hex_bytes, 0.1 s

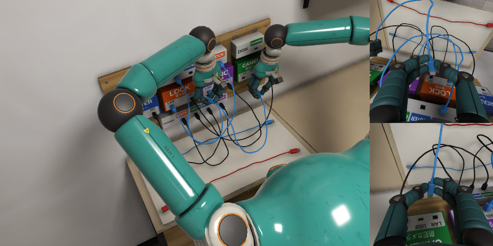R 189 755 865, -14 99 6, -90 -11 -42, 7, tips 0 -13 145, 12 11 146, -12 12 147. L 9 662 746, 5 99 14, -84 12 -54, 7, tips 0 13 144, 12 -11 146, -12 -12 146. Base. Camera 980, -8 71 70, 99 11 0

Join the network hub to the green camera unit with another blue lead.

76680C7DF7ED803799FFF8008008008008008008008008007577637BE8248068DAFFF800800800800800800800800800800800800
